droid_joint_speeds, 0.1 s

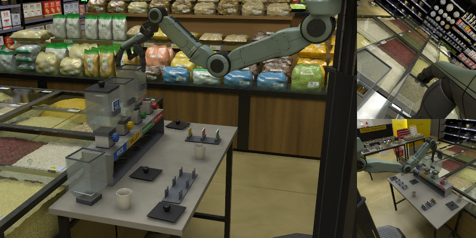R joints 39 60 70 4 -93 -5, 701 -469 1110, 0 0 -100, 84 -55 0, 95, tips 20 2 149, 31 117 151, 8 116 149, -13 52 67. Torso joints 603. Base. Camera 1031 1436 1512, -26 -91 -32, -96 28 -1

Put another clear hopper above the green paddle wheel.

[0.00, -0.03, 0.04, 0.00, -0.02, 0.00, 0.30, 0.000, 0.000, 0.000, 0.000, 0.000, 0.000, 0.000, 0.000, 0.000, 0.000, 0.000, 0.000, 0.000, 0.000, 0.000, 0.00]
